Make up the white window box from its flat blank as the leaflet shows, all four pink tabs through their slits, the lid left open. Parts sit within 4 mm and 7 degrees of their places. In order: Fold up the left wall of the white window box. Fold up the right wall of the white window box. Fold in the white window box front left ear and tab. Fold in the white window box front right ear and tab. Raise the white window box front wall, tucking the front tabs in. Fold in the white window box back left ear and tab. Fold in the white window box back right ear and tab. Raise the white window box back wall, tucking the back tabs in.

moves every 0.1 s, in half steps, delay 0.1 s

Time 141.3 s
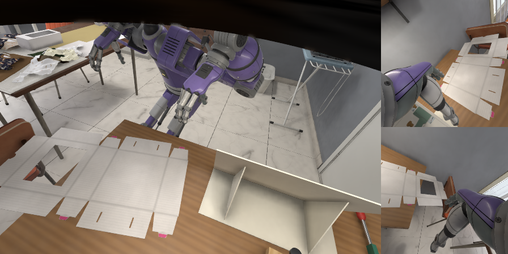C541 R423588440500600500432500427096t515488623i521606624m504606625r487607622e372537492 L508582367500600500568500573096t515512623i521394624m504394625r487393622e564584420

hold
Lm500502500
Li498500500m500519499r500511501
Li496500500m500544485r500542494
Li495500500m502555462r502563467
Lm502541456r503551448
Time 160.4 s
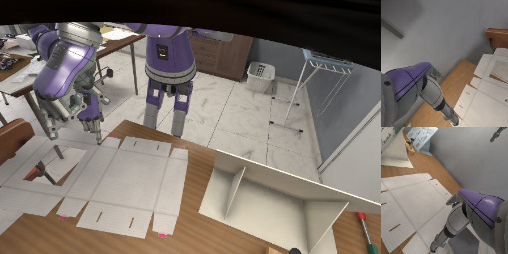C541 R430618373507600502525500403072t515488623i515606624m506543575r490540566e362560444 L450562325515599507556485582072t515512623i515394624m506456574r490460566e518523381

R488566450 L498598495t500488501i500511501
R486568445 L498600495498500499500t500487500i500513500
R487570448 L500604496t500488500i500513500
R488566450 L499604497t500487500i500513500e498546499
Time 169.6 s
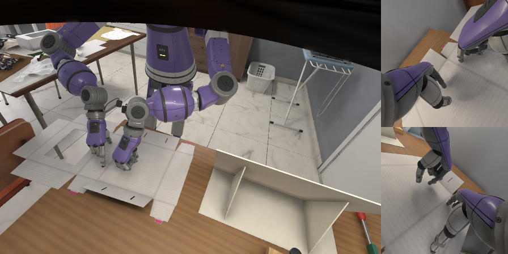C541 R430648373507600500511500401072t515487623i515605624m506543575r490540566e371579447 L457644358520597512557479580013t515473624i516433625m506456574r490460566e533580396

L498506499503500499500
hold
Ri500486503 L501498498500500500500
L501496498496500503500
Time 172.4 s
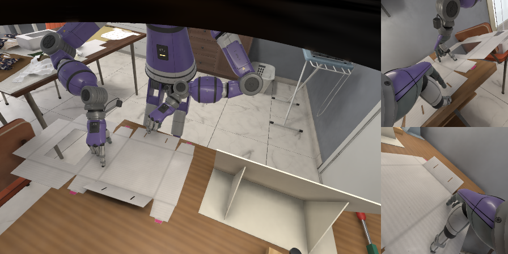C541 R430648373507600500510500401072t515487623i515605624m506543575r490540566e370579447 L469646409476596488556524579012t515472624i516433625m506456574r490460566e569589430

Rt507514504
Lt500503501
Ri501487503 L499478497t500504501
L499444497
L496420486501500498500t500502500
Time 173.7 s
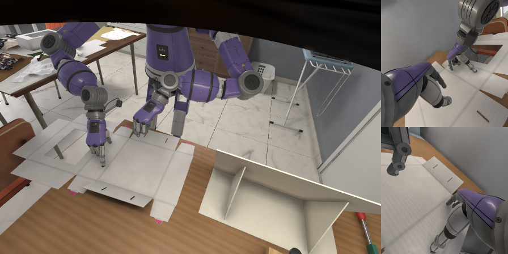C541 R430648373507600500510499401072t515487623i516605624m506543575r490540566e371579447 L463628383490599495559510580014t515474625i516433625m506456574r490460566e560582410

L470500389509500482500
L469498388508500484500
Rt506514504i500487503 L469500388508500484500
L470502389508500484500e421466453
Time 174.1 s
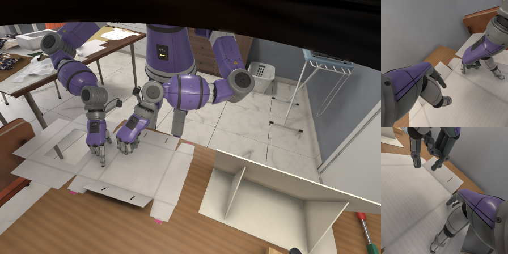C541 R430648373507600500510499401072t515487623i515604624m506543575r490540566e371579448 L458628363500600502560498580014t515474625i516433625m506456574r490460566e546577398

Rt506514504 L472502386509500482500
L471502387508498484500
L470502394508498486500
L475504403505498487500
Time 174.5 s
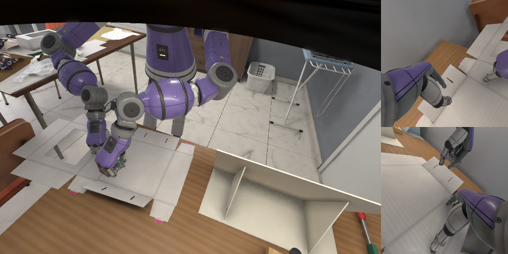C541 R430648373507600500510499401072t515487623i515604624m506543575r490540566e371579448 L451628338513599510559484580014t515474625i516433625m506456574r490460566e528570389

L479508416505498487500
L488522446
L495538475500500496500
L504546497
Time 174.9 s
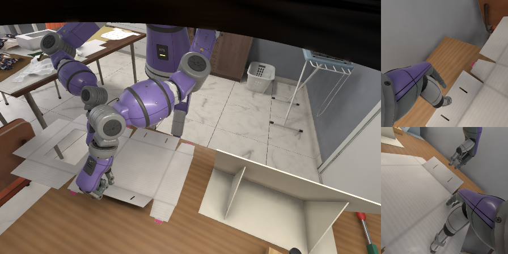C541 R430648373507600500510499401072t515487623i515604624m506543575r490540566e371579448 L448629325520597514557477579014t515474625i516433625m506456574r490460566e506564388

Rt505513503 L504534514
L507514522
L507488522502500496500
L507474524507498495500
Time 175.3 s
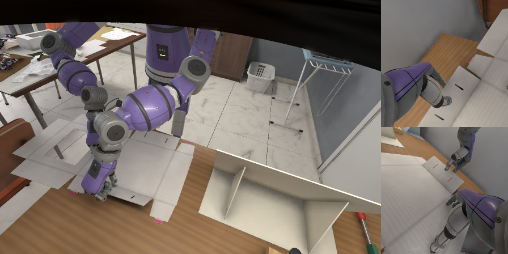C541 R430648373507600500510499401072t515487623i515604624m506543575r490540566e371579447 L449635327521597513557477579014t515474625i516433625m506456574r490460566e506567389

L506470531511498492500
Rt506514504 L507472538511500492500e525488491
L511476544510500494500e533490493
Rt506515504 L512486550i499500500
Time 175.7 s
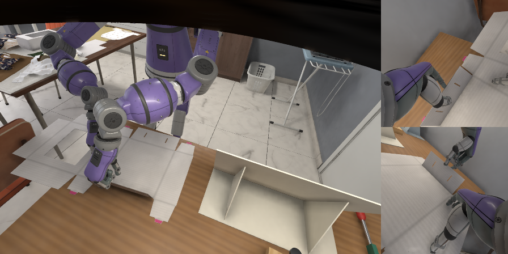C541 R430648373507600500510499401072t515487623i515604624m506543575r490540566e371579447 L451628335525595519555470578014t515474625i516433625m506456574r490460566e511566387

L515494553
L515506553
L514512550
L510514537
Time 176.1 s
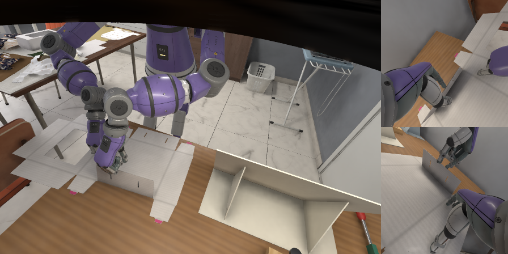C541 R430648373507600500510499401072t515487623i515604624m506543575r490540566e371579447 L454627346526594520554468578014t515474625i515432625m506456574r490460566e521567387

Rt505516504
hold
hold
Li500501500
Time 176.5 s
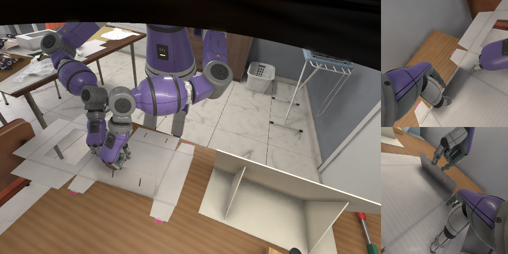C541 R430648373507600500510499401072t515487623i515604624m506543575r490540566e371579447 L455628349526594521554468578014t515474625i515432625m506456574r490460566e524569388

Rt505515504
L497502496
Rt505514503 L497504496
hold
hold
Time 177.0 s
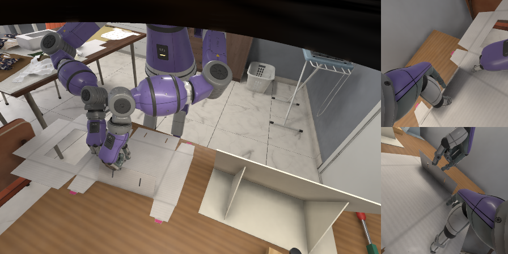C541 R430648373507600500510499401072t515487623i515604624m506543575r490540566e371579447 L454628349526594521554468578014t515474625i515433625m506456574r490460566e524569388

Rt505513503
Rt505512503
L503512511497500501500
L509528530493500505500
Rt505512503 L512544541489500508500
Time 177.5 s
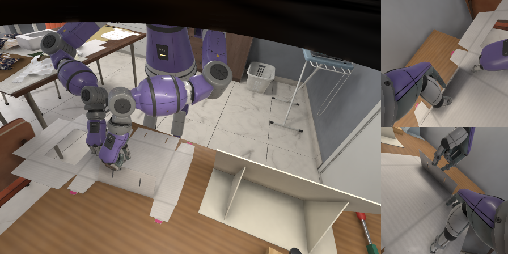C541 R430648373507600500510499401073t515486622i515604624m506543575r490540566e371579447 L454629350526595520555469578014t515474625i515433625m506456574r490460566e524569389

Rt505511503 L513550536489502508500
L509552525492502507500
L507550517493500505500i500501500e519522515
L504540509496500503500
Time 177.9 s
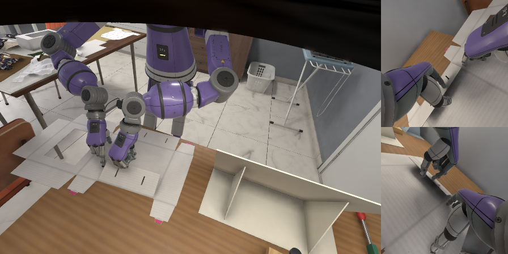C541 R430648373507600500510499401073t515486622i515604624m506543575r490540566e371579447 L457639357521597513557477579014t515474625i515433625m506456574r490460566e532576393

L500530504503500499500
Rt506511503 L500516500
Li500498501
Rt506510503 Li500497501
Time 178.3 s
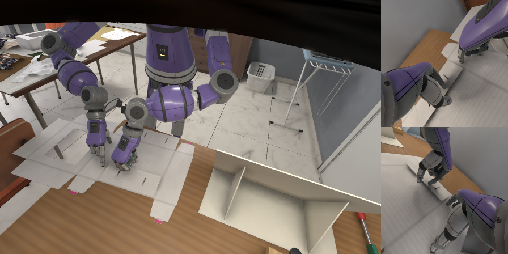C541 R430648373507600500510499401073t515486622i515604624m506543575r490540566e371579447 L457643357519597512557479580013t515474625i515436625m506457574r490460566e532577394

Li500496501
Ri501487503 L503512504
L503506504500500500500i500495501
L501490498496502503500
L500470491493502505500i500495502
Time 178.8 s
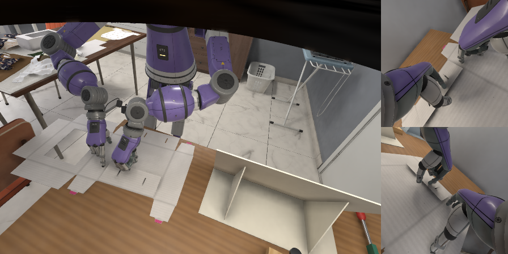C541 R430648373507600500510499401073t515486622i515604624m506543575r490540566e371579447 L457643358519598511557480580013t515474625i515435625m506456574r490460566e533578394

Rt505509502 L495448475493502505500i500497501
L490438463
L493436478i500502499
L502440513499500502500
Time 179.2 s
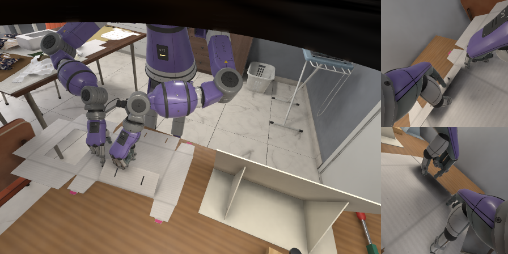C541 R430648373507600500510499401073t515486622i516604624m506543575r490540566e371579447 L456634354516599506558485580016t515474625i515430626m506456574r490460566e535575393

Rt505508502i500487503 L512458545497500505500i500502499e538488505
L517480561497500510500e549500515
L520504574495500513500
Rt505507502 L522520582493502517500
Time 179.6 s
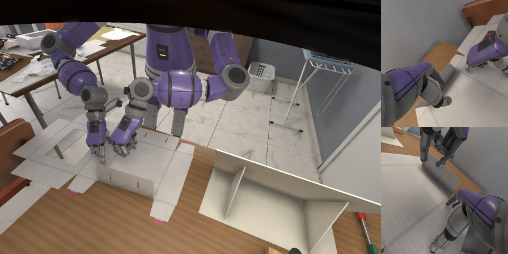C541 R430648373507600500510499401073t515487622i516604624m506543575r490540566e371579447 L458625360512599504559490580014t515474625i516432625m506456574r490460566e541572393

L524526587492502519500
L525528595491500520500
L525528595491500520500e558530560
Rt505507502 L524528596491500520500e557528564
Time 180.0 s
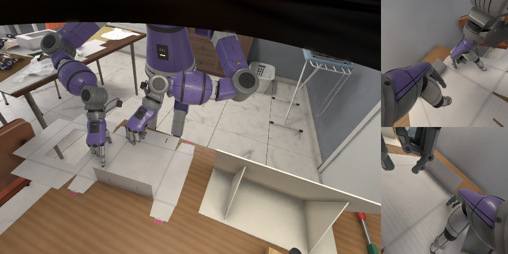C541 R430648373507600500510499401073t515486622i515604624m506543575r490540566e371579448 L462628376501600499560500580014t515474625i516432625m506456574r490460566e553579403

L525530597491500520500e554526569
L525530595491500520500
L522534582492500519500
Rt504507501 L518542568494498515500
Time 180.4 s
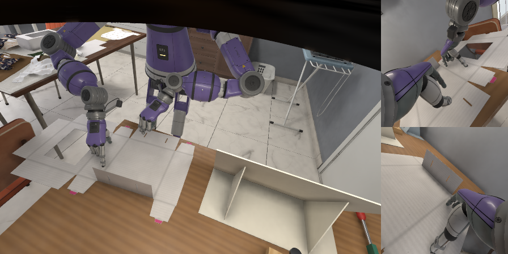C541 R430648373507600500510499401073t515486622i515604624m506543575r490540566e371579448 L467634398484598492558516580014t515474625i516432625m506456574r490460566e564584417

Rt504506501 L511550544495500509500
Rt505506501 L506558523497500505500
L502544505e498510512
Rt504506501 L500522500
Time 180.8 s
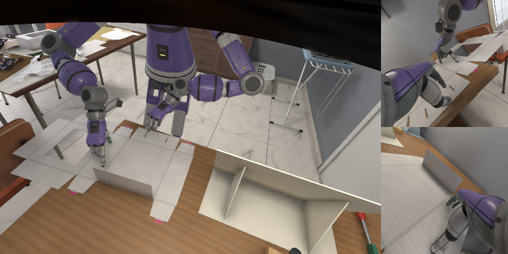C541 R430648373507600500510499401073t515486622i515604624m506543575r490540566e371579447 L469642408477597488557523579014t515474625i516432625m506456574r490460566e569588428

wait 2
Lt500502500
hold
Rt504507502 L499506486t501503500
L498504478
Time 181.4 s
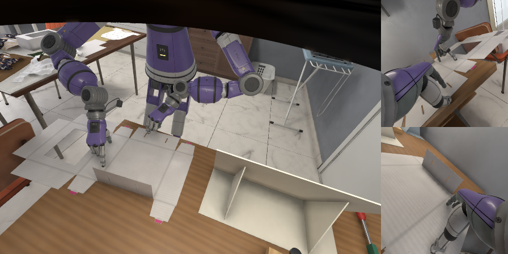C541 R430648373507600500510499401073t515486621i515604624m506543575r490540566e371579447 L469646409476596488557523579013t515472624i516432625m506456574r490460566e569589428

L497504476t500503501
L497504480
hold
L499506488t497498500
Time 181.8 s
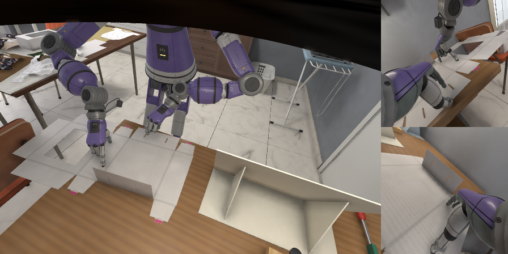C541 R430648373507600500510499400073t514486622i515604624m506543575r490540566e371579447 L469645406476596489557523579018t517477625i516432625m506456574r490460566e568588427

Lt497496499
Lt496495499
L500504491t496494499
L500498491t496493499
L501492489t495492499
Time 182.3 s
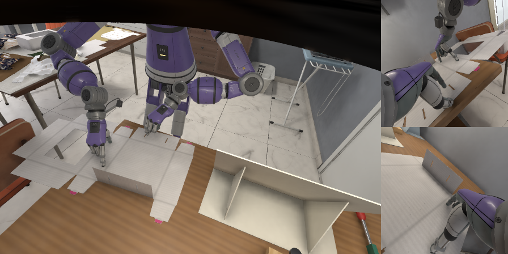C541 R430648373507600500510499401073t514486622i515604624m506543575r490540566e371579447 L468645406477597489556523579019t517478625i516432625m506456574r490460566e568588426

L499484488t495491499
L500476487t495490498
L499470484t495489498
L498466478t495488497
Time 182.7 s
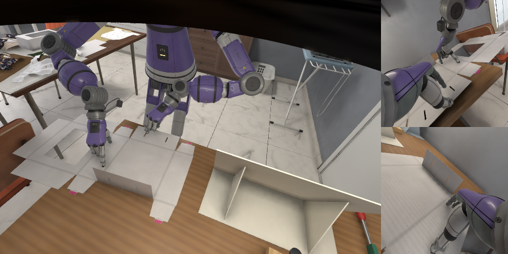C541 R430648373507600500510499400073t515486622i515604624m506543575r490540566e371579447 L468642405476596489556523579019t517479625i516432625m506456574r490460566e568587426

L495464475t494488497e499484477
L495464468497500501500t494487497
Ri501487503 L494462460495500502500t494486497
L491466457491500504500t495486497
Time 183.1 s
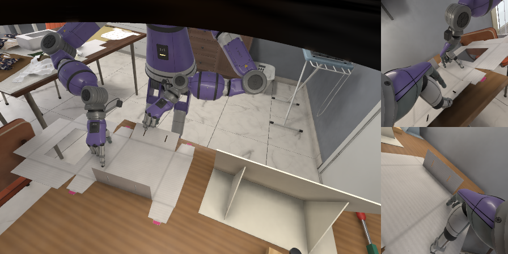C541 R430648373507600500510499400073t515486622i514604624m506543575r490540566e371579447 L468634402476596489556524579018t515478625i516432625m506456574r490460566e569585422

L490468450487498507500t495485496
L491478445488498505500t496485496
L489488440491498504500
Ri502487503 L486494441t498498500
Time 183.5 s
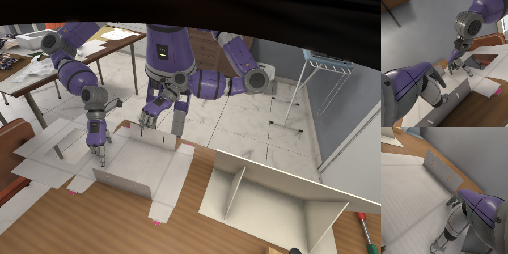C541 R430648373507600500510499400073t515486622i515604624m506543575r490540566e371579447 L466628395472595483555530578006t513465622i516432625m506456574r490460566e568583420

L484496440t500502501e486490470
L485504442t501504502
L484514444t502505502
L485528447505500496500t502507502
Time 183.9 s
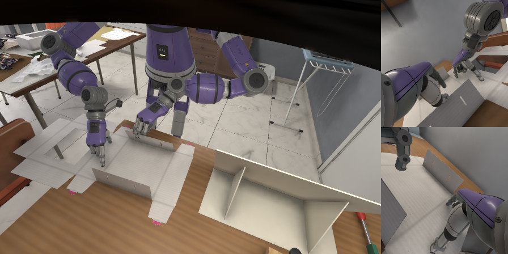C541 R430648373507600500509499400073t515486622i515604624m506543575r490540566e371579447 L463627383471594481554532578005t512464622i516432625m506456574r490460566e566581415

Ri502487503 L485538451510502494500t502507502
L487546457512502490500t502508501
L489550465511502492500
L493548476508502493500t501504500e475502482
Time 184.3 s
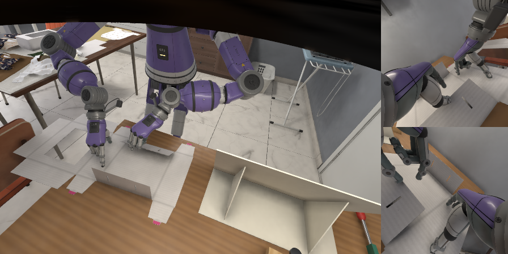C541 R430648373507600500509499400073t515486622i515604624m506543575r490540566e371579447 L460635373476596487556525579013t515473624i516432625m506456574r490460566e560581410

L494544481506500497500
L497534489501500498500
L499524497497500501500
L501514498
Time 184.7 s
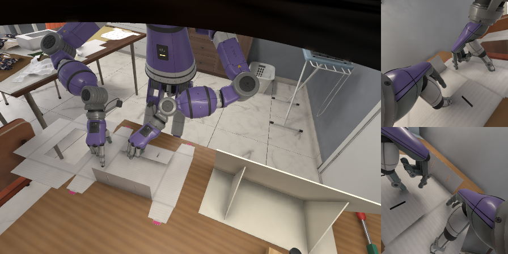C541 R429648373507600500509499400073t515486622i515604624m506543575r490540566e371579447 L459643370478597490557521579017t515476624i516432625m506456574r490460566e556583408

Lt500500501
Lt500500501
hold
L501510498503500499500
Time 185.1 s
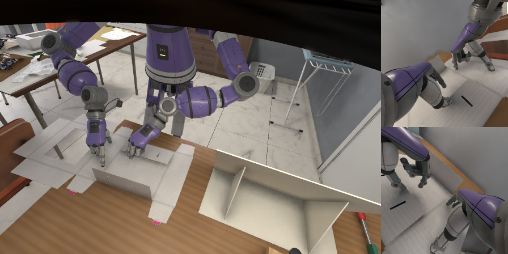C541 R430648373507600500509499400073t515486622i515604624m506543575r490540566e371579447 L459643370478597490557522579016t515475624i516432625m506456574r490460566e556583408

L501502498504500497500t500499501
L499482502507500495500
L501460512507500495500
L505440525506502497500
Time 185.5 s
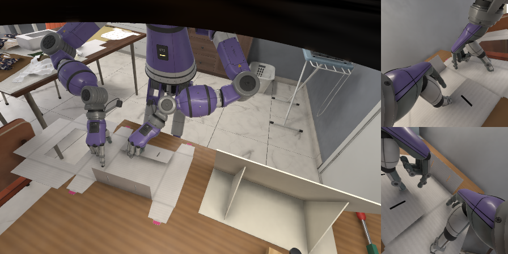C541 R429648373507600500509499400073t515486622i515604624m506543575r490540566e371579447 L459640371480598493558517580015t515474625i516432625m506456574r490460566e556582407

L509436534t500500499e523470492
L505434521e516470488
L501438503e508472484
L498462495e501482489
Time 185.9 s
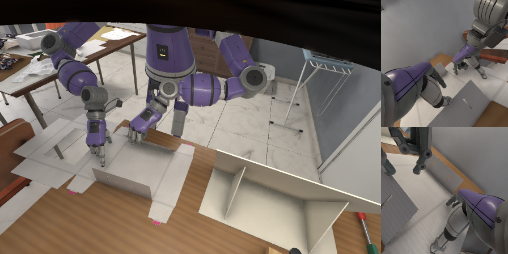C541 R429648373507600500509499400073t515486622i515604624m506543575r490540566e371579447 L461627376481598495558515580015t515474625i516432625m506456574r490460566e559576404

hold
hold
hold
R500528509 L501502494
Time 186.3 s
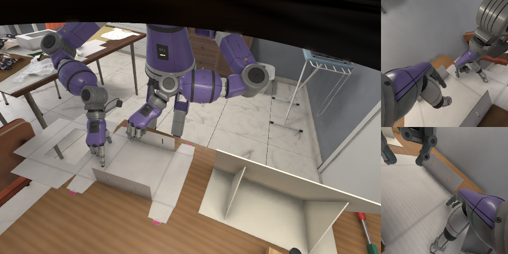C541 R429648373507600500509499400073t515486622i515604624m506543575r490540566e371579447 L461624375482598495559515580015t515474624i516432625m506456574r490460566e559574403

R500512509 L514498474
R502494508 L530494448499502497500
R510484498 L539494435501502494500
R520480488t500500501 L540496433503500490500
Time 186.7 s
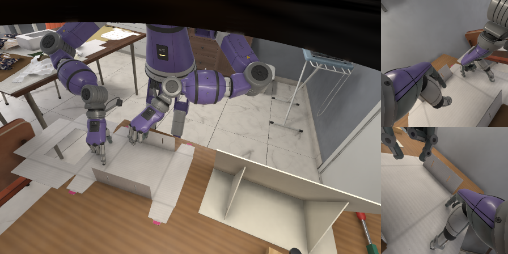C541 R430647374507600501509500400063t518492623i517595626m506543575r490540566e370579448 L464623369483598495559514579015t515474624i516432625m506456574r490460566e561571403

R528486481t497497500i499507499 L544500430502498488500
R535494480t497496500i499513498e522504471 L550504422503498486500
R541500479501498498500i499512497 L554506415504498484500
R543500478i499506498 L554504415502498483500e492466477
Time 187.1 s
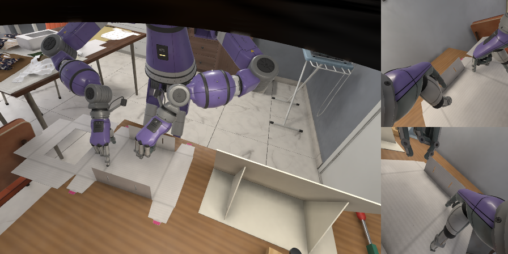C541 R435644371507600501509500400068t516489623i516599626m506543575r490540566e373579444 L473623356490599497560508580015t515474624i516432625m506456574r490460566e563565400

R548502478 L555502414503496481500
R551502477500498500500 L556504412503496481500
R552502475500496500500 L551506416504496484500
R554502474501496498500 L546510422503496486500
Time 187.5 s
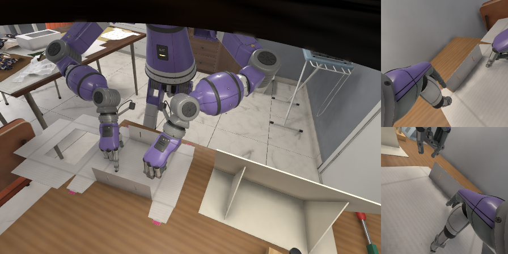C541 R444644366508600501511500401070t515488623i515603625m506543575r490540566e380582437 L484623338503600499558499581015t515474624i516432625m506456574r490460566e561558395

R553502476 L534524432501498489500
R551502477499498497500e541502470 L519542442500498491500
R546502477 L505562453
R543502478 L495572459
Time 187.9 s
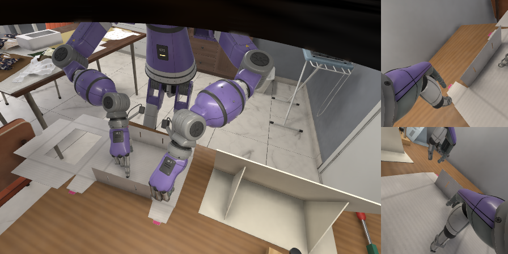C541 R456644360509600501513500401070t515488623i515603625m506543575r490540566e389583431 L492629322511599501556492582015t515474624i516432625m506456574r490460566e554558392

R536504483500498500500 L491576466
R530504486 L491564470
R517504493 L493538483
hold
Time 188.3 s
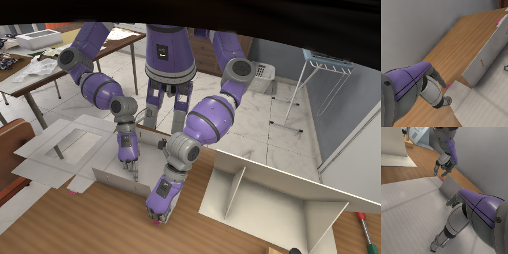C541 R464644357509600501514500401070t515488623i515603625m506543575r490540566e396584427 L491642315512599502556492582015t515474624i516432625m506456574r490460566e542565390

R500502500 L500504500
hold
hold
R500508500
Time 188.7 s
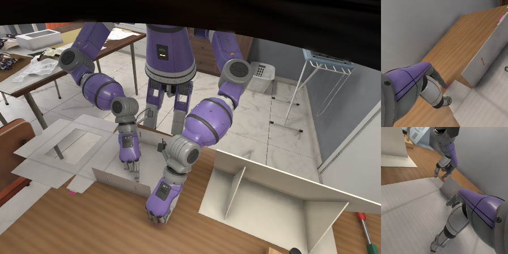C541 R464645356509600501514500401070t515488623i515603625m506543575r490540566e397584426 L490643315512599501556493582015t515474624i516432625m506456574r490460566e540566390

R500518500
R500524500
R502522501
R502518508
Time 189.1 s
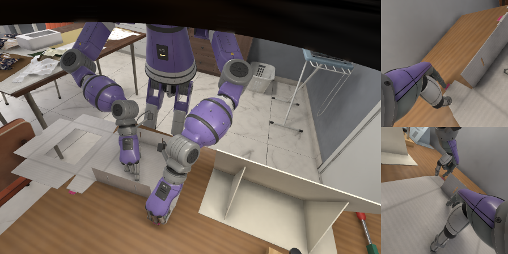C541 R464647356509600501514500401071t515487623i515603624m506543575r490540566e398585427 L490643315512599501556493582015t515474624i516432625m506456574r490460566e540566390

R505514521i500503499
R506510531i501503499
R506508535
R506508528
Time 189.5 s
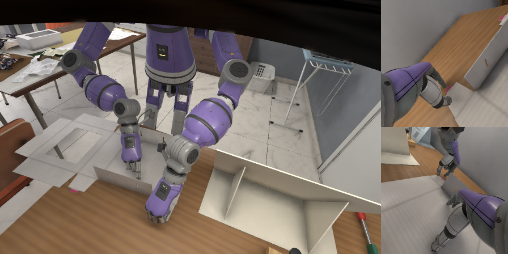C541 R465647359509600501514500401071t514489623i515606624m506543575r490540566e397586428 L490644315512599501556493582015t515474624i516432625m506456574r490460566e540566390

R502508517t502498500
hold
Rt502497499
Rt502497499
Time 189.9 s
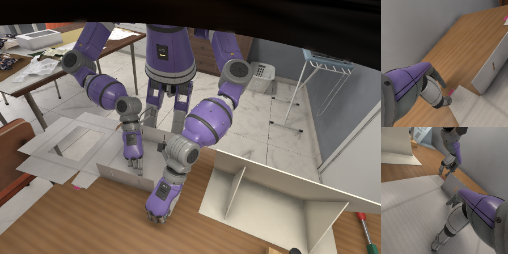C541 R466647362509600501514500401070t514489623i515605624m506543575r490540566e397587429 L490643315512599501556493582015t515474624i516432625m506456574r490460566e540566390

R500516504 L501510503506498497500
R500528504t502497499 L503524504514496491500
R500532504 L502526505514496491500
R498532508t503498500 L501514503507498495500
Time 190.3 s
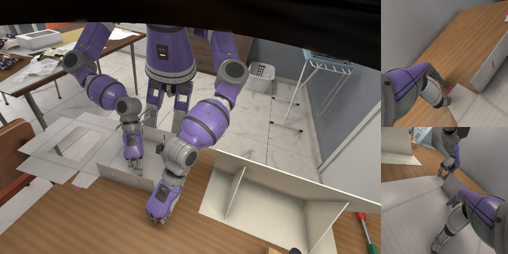C541 R466648361510600501514499401072t514487622i515605624m506543575r490540566e397587429 L491646316515599507554486583014t515474624i515433625m506456574r490460566e537567389

Ri501503499
R498532508502500501500t504500500
hold
Li500500501
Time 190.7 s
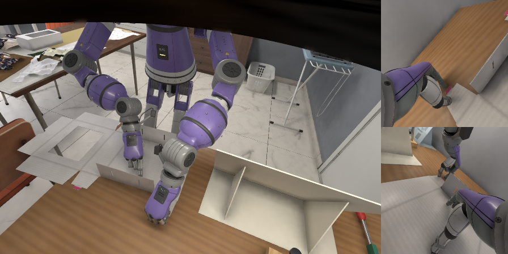C541 R466648361510600501515500401074t514486622i514605624m506543575r490540566e397587429 L491646316516598508554485583015t515474624i515432625m506456574r490460566e535567389

Rt505502501i502503499
L507510508497500501500
L511510517494500503500e543498509
Rt505503501 L513510523494502503500i500501500e544498510
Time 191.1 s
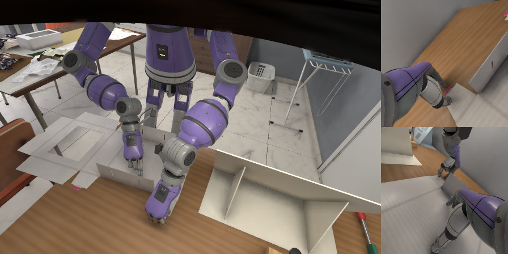C541 R466648361510600501515500401074t514486622i515605624m506543575r490540566e397587429 L491646317515599505554488583015t515474624i515431626m506456574r490460566e536567389

L512512520496502503500e534500509
Rt506504501i502504498 L509510514496502503500
L506510510496500503500i501503499
L505510507495500504500i501504499
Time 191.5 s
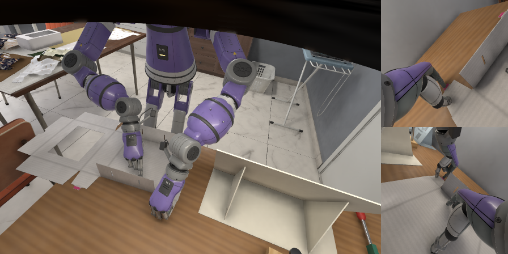C541 R466648361510600501515500401074t514486622i515605624m506543575r490540566e397587429 L492646320512599500555493583016t515474624i514430626m506456574r490460566e544566391

R498532508t507505502 L504510505494502506500i501506499
L506508506492502507500i501507499
Rt507506501 L506506506489502508500i502508499
Rt506506501i502505498 L505506507489502508500i501509498
